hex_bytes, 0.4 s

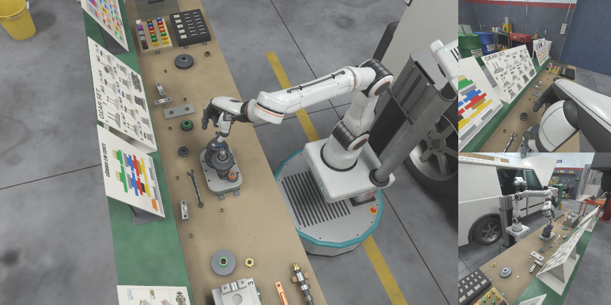R -58 970 669, -41 89 -19, -41 1 91, 35, tips 21 28 177, 21 105 178, 9 62 105, -14 57 94, -31 56 84. Base. Camera 2060, 1 85 52, 100 -1 0

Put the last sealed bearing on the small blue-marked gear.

8BFA5B9BD9A37EB4F6BF1800800800800800800800800800800800800800800800800800800
